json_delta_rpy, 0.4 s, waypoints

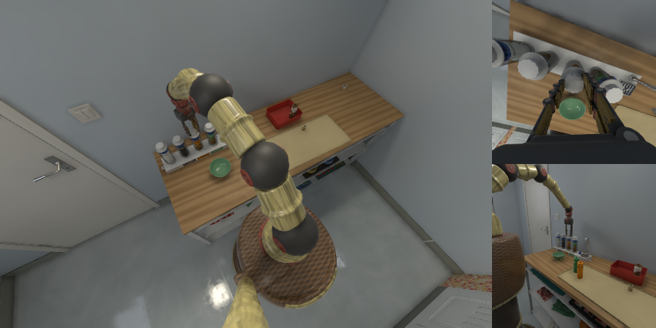R 764 110 226, 0 0 -100, 36 -93 0, 40. Base. Camera 39 162 1055, 41 -23 -88, -48 -88 0

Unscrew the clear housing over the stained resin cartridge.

{"arm": {"position": {"x": 0.2, "y": 0.3, "z": 0.2}, "rotation": {"roll": 0.0, "pitch": 0.1, "yaw": 41.3}, "grip": 0.21}}
